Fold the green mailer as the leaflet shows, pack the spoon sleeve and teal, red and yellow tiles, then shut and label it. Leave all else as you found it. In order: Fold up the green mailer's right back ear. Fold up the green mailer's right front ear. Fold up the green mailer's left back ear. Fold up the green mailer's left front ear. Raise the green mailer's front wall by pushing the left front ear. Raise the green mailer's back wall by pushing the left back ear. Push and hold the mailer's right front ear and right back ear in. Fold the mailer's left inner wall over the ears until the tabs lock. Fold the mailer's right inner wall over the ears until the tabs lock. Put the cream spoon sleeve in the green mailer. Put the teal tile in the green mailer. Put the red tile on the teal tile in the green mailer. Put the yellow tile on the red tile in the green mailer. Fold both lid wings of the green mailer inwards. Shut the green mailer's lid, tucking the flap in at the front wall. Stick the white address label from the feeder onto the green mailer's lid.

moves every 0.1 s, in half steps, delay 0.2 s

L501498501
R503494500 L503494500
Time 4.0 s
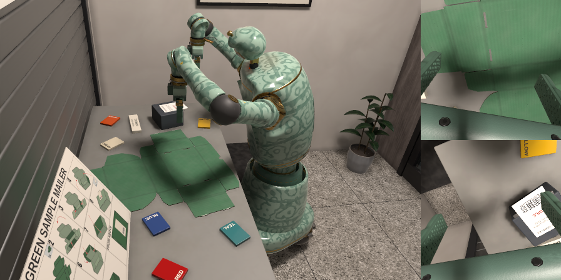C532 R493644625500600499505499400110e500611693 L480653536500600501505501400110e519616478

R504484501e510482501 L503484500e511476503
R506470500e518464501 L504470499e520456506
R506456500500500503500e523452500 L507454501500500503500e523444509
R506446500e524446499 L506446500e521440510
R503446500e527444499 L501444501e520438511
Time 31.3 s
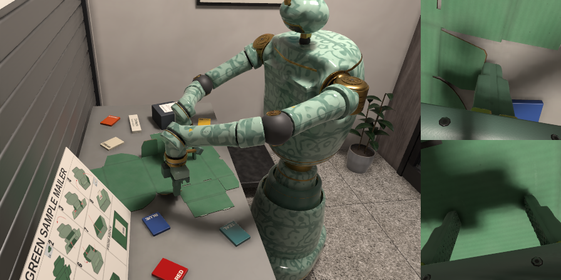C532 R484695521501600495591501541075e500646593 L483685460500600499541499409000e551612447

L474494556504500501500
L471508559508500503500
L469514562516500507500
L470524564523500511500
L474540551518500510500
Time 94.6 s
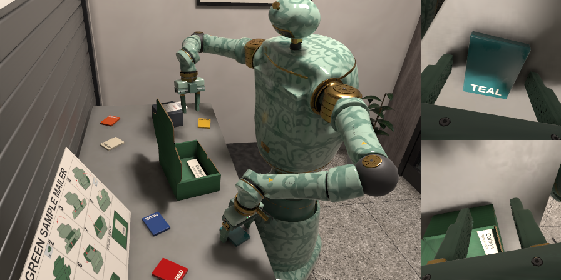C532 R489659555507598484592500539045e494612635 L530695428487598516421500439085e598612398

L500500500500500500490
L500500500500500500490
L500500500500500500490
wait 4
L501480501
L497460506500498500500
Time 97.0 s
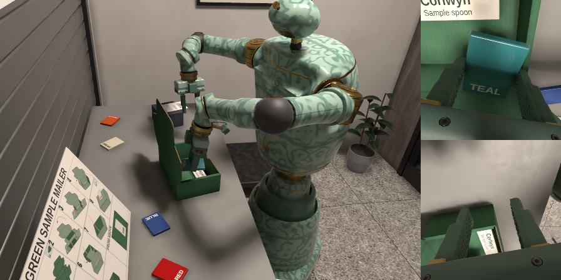C532 R489659555507599484592500539045e494612635 L492671482480598496517499402057e544592427

L472556531501480501500
L484568510
L492572500
L496566496
L497554497
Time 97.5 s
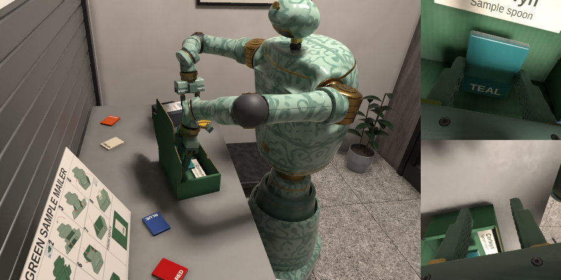C532 R489659555507598484592500539045e494612635 L484683492481598492538500407057e532598444

L500538497
L501524499
L501510499
hold
L501502499500500500500
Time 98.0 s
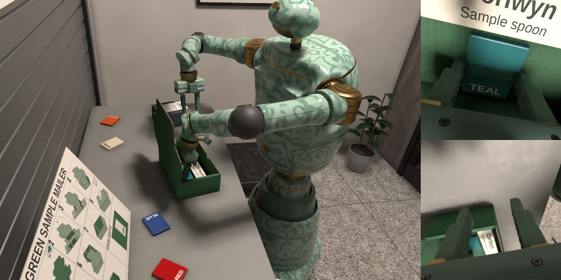C532 R489659555507598484592500539045e494612635 L483694492481598492537500407057e531607445

hold
hold
L500498500500500500500
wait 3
L501500501500500500523
hold
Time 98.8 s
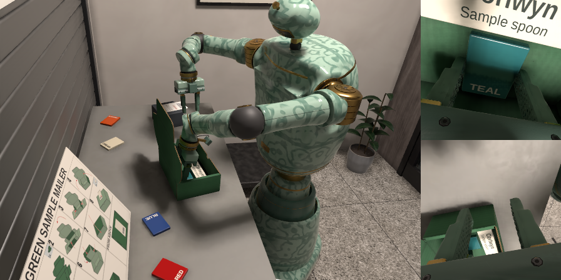C532 R489659555507598484592500539045e494612635 L483694492480598492537500407057e531608445

hold
L501498499
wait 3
L500488500500500500505
L503472500
L506446500
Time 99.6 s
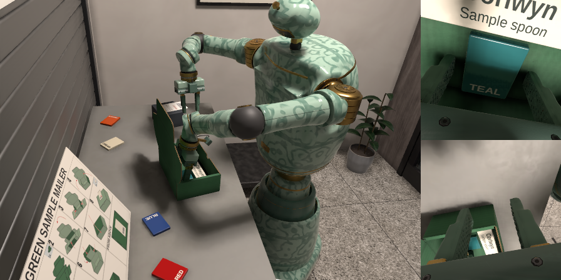C532 R489659555507598484592500539045e494612635 L483694492480598492537500407080e531608445

L511426500499500499500
L518414493499502499500
L528416477499506499500
L538440445501514499500
L547468420501520499500
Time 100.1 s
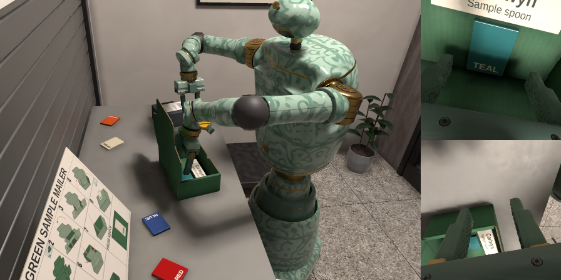C532 R489659555507598484592500539045e494612635 L485680492480598492537500407085e533597442

L553488400500524500500
L557494393499524499500
L554498390499526499500
L550500388499526499500
L534506387499526499500
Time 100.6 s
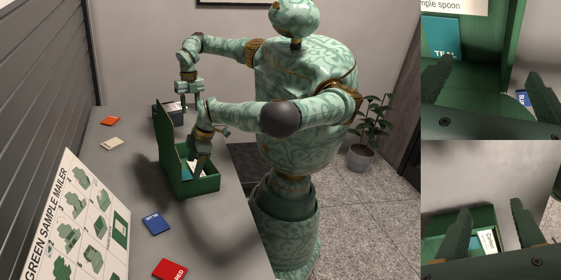C532 R489659555507598484592500539045e494612635 L497671471479598496520500402085e549592421

L515510387499526499500
L491518385500526500500
L475522384500526500500
L468524385500524500500
L465524385500526500500
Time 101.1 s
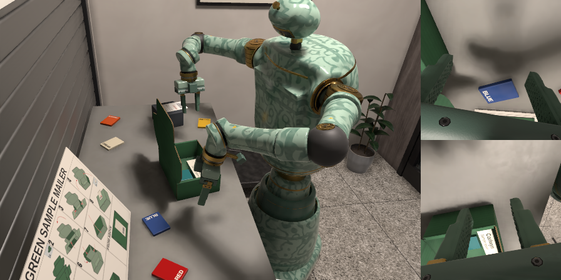C532 R489659555507598484592500539045e494612635 L502673442479598501497500400085e572599404

L464524387499526501500
L464524384499526501500
L465524385499524501500
L464524387499524501500
L468522399499522501500
